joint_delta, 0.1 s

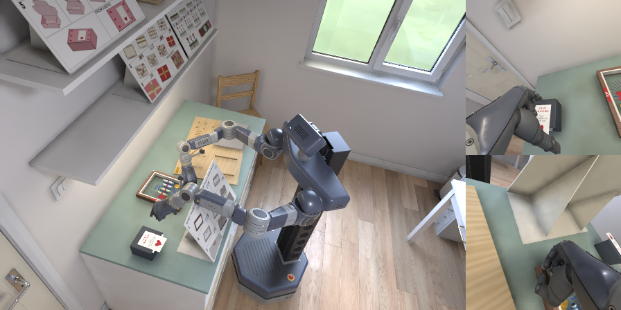R joints 49 80 -87 65 112 -85 -86, 514 -253 21, 2 -9 -100, -18 98 -10, 3, tips 17 32 106, 19 57 101, 7 44 75, -10 40 66, -22 39 59. L joints 12 111 -106 52 99 -56 40, 691 43 202, 1 -14 -99, -100 8 -2, 64, tips 15 7 125, 15 -101 125, 6 -44 74, -9 -40 66, -21 -40 60. Torso joints 475. Base. Camera 694 877 1422, -24 -67 -70, -96 25 9

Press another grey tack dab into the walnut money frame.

R498491492489489505490502t500500500i498505508m500500500r500500500l500500500 L495498500490501497495499t501500500i500500500m500500500l500500500 T499 B500500500
